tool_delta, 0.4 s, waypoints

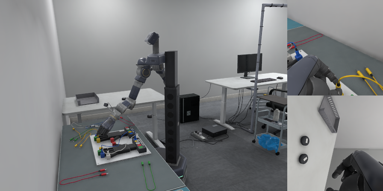R -5 377 2480, 3 76 65, -100 0 5, 11, tips 15 28 124, 15 65 125, 6 44 74, -10 40 66, -21 39 59. L -342 611 1350, -61 79 7, 18 6 98, 0, tips 14 -38 124, 16 -59 126, 7 -44 64, -10 -43 57, -21 -42 52. Base. Camera 1451, -1 25 97, 100 4 0

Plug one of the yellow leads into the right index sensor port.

R500500500500500500499t500500500i500500500m500500499r500500500l500500500 L492502508499499499500t501488496i502515496m499499499r500500500l500500499 B500500500
